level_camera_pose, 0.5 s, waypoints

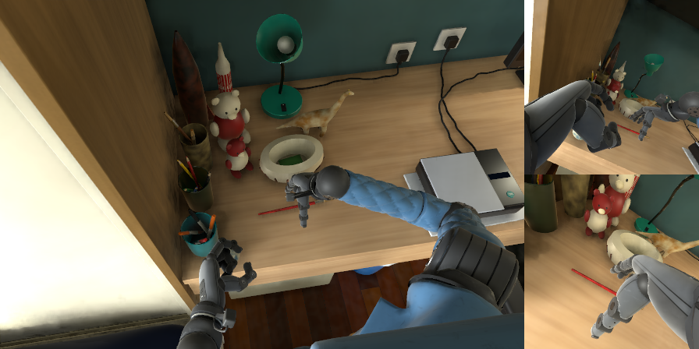R 82 910 470, -11 97 -23, -20 21 96, 96, tips 17 -13 122, 29 106 123, 6 107 125, -18 107 121. L -48 782 280, 68 45 57, 62 6 -78, 11, tips 17 -27 107, 26 -66 109, 6 -43 75, -13 -40 67. Camera 1765, -1 85 53, 100 1 0
R521728367489597477480521596096t500500500i500500500m500500500r500500500 L488696320568545557562506422011t500500500i500500500m500500500r500500500

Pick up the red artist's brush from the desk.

R519729368499598479478521595096 L490698322568549555559506420011
